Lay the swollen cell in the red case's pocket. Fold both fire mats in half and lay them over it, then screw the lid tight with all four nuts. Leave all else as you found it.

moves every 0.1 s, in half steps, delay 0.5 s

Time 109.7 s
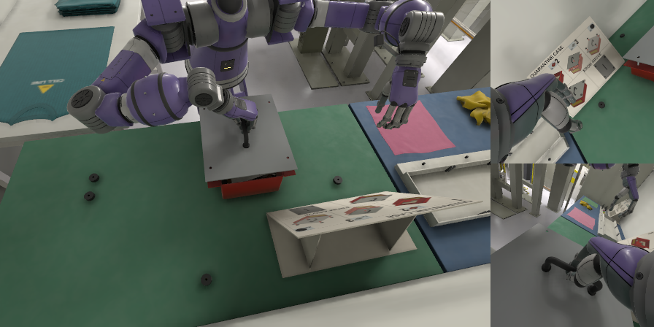C557 R502642376498599513598500518000t516543623i521552625m505543622r488545620e408612361 L600622369500600500511500599040t515481625i521426625m504425625r488425621e613599461

R500506500
R500506500
R500506500
R500506500
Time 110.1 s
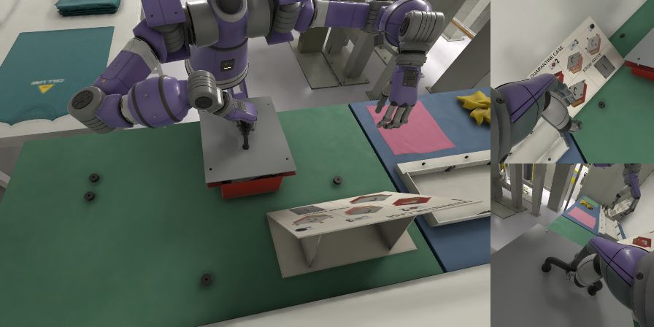C557 R501643377498599513598500518000t516543623i521552625m505543622r488545620e407613361 L600622369500600500511500599040t515481625i521426625m504425625r488425621e613599461

R500506500e496498501
R500506500e497498500
R500502500e497498500
R500500500t502532482e500500500
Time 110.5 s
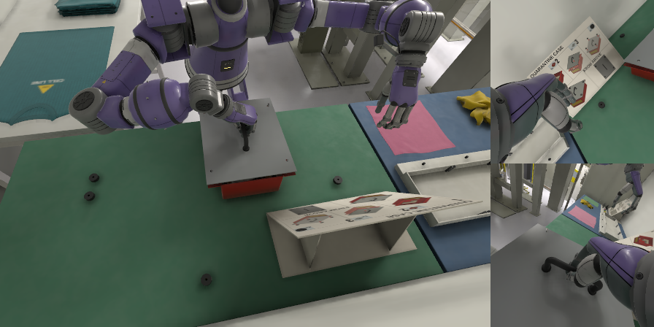C557 R501646377498599513598500518000t516543623i521552625m505543622r488545620e407614362 L600622369500600500511500599040t515481625i521426625m504425625r488425621e613599461

Re498500501
R500500500
hold
hold
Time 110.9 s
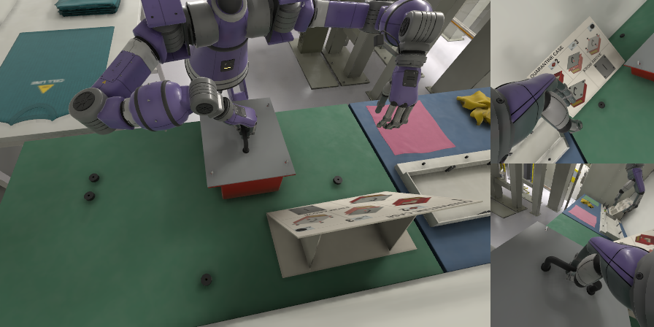C557 R501648377498599513598500518000t516544623i521552625m505543622r488546621e407614362 L600622369500600500511500599040t515481625i521426625m504425625r488425621e613599461

R500496500
hold
hold
hold
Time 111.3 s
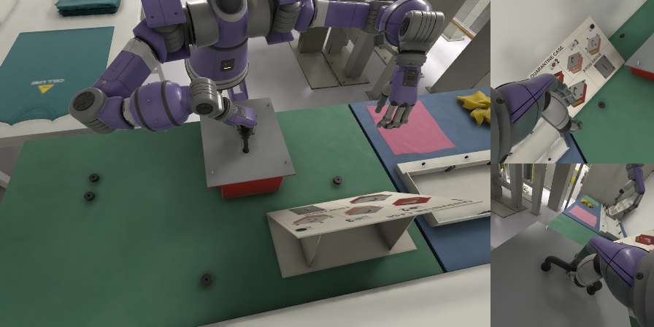C557 R501648377498599513598500518000t516544623i521552625m505543621r488545620e407615362 L600622369500600500511500599040t515481625i521426625m504425625r488425621e613599461

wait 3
Rt502531483
R500500500t501522489i498482491m500496497r500498499
Rt500505497i500496498m499499499r500499500
Rt499498500i501502501m499501501r500501500
Rt499497500i500503501m499502501r500502500
Rt499497499i500503500m500503500r500502500
Rt499496499i500502499m500504500r500503500
Rt498492501i500506500m500510502r500509500
Rt498485502i500511500m499517503r500517501
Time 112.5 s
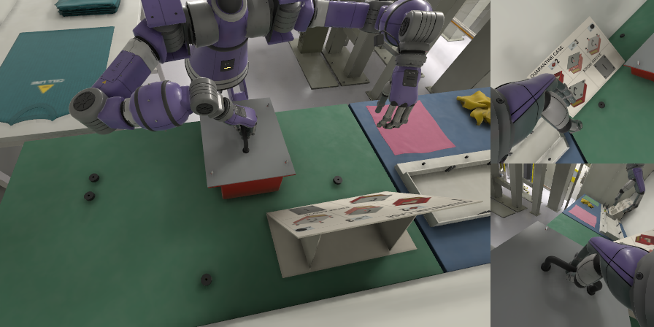C557 R502648377498599513598500518000t516542623i522553626m504543622r488546621e407615362 L600622369500600500511500599040t515481625i521426625m504425625r488425621e613599461

Rt499482502i499515500m500518502r500520501
Rt500483501i499515500m500519502r500513500
Rt500491500m500514501r500511500
Rt500496500i500504500r500507500
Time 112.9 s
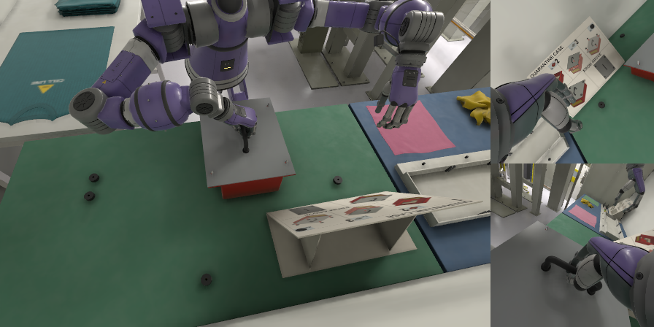C557 R501648377498599513598500518000t516539622i522556625m504547622r488549621e407615362 L600622369500600500511500599040t515481625i521426625m504425625r488425621e613599461

hold
Rt500500501
hold
R500498500
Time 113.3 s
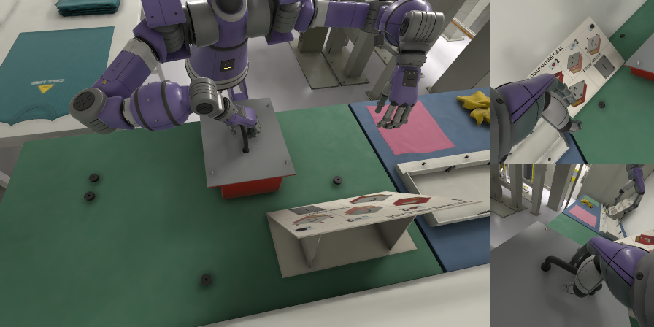C557 R501648377498599513598500518037t515519624i521574626m504570625r488570621e407615362 L600622369500600500511500599040t515481625i521426625m504425625r488425621e613599461

R500494500
R500484500
R500472500
R499458498 L501500502
R499448496 L506500501500498500500
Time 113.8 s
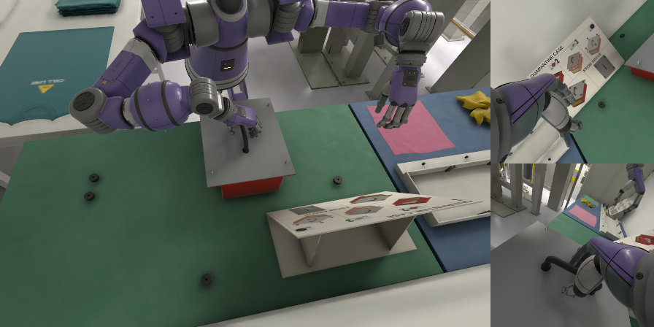C557 R501648377498599513598500518043t514518625i521575626m503575625r488576621e407615362 L600622369500600500511500599040t515481625i521426625m504425625r488425621e613599461

R494444482500504500500 L514502502500496500500
R489448466500508500500 L525504503500492500500
R480458445497512500500 L541508507499486498500
R474468427497516500500 L555510508499482498500
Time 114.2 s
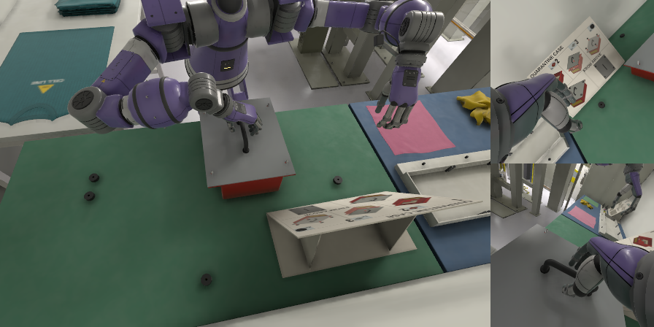C557 R501644377498599513598500518042t515518625i521575626m503575625r488576621e407613362 L600622369500600500511500599040t515481625i521426625m504425625r488425621e613599461

R465484406496520501500 L571512510500478500500
R460498389494524499500 L583514509500474500500
R458506383494524499500e474492515 L587516511500472500500
R455508380494526502500 L590518511500470500500
